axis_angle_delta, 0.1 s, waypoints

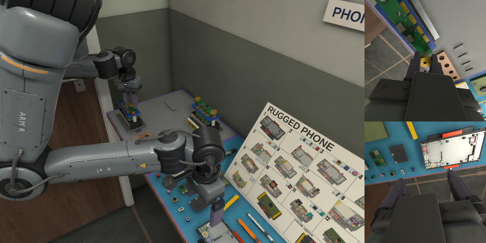R 240 -330 926, 0 0 -100, 0 -100 0, 94. L 262 226 929, 0 1 -100, 70 -71 0, 24. Base. Camera 0 -640 1497, 40 69 -60, 86 -51 -2

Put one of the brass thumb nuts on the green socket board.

right position: 0.0 0.0 0.0
left position: 0.0 0.0 0.1; rotation: 0.07 0.27 -0.96 0.5; gripper: 1.9
base: 0.0 0.0 0.0
